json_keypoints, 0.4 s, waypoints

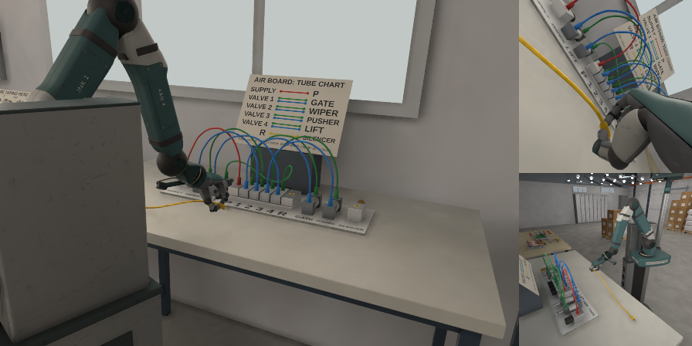R 62 -473 69, -24 -32 -92, 33 -92 23, 3, tips 18 34 106, 18 58 108, 7 45 62. Base. Camera -750 222 502, 66 -69 -29, -71 -70 4
{"arm": {"points": [91.3, -435.3, 179.5, 58.6, -462.8, 66.8, 66.0, -483.7, 72.0], "thumb": [18.2, 34.0, 106.1], "index": [18.2, 58.5, 107.9], "middle": [6.6, 45.1, 62.0]}, "base": [0.0, 0.0, 0.000]}

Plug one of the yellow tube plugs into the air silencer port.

{"arm": {"points": [91.3, -435.3, 179.7, 58.7, -463.9, 67.4, 65.2, -482.3, 72.0], "thumb": [18.7, 41.5, 102.2], "index": [19.6, 50.7, 104.0], "middle": [6.6, 44.9, 62.5]}, "base": [-111.8, -0.2, 0.004]}
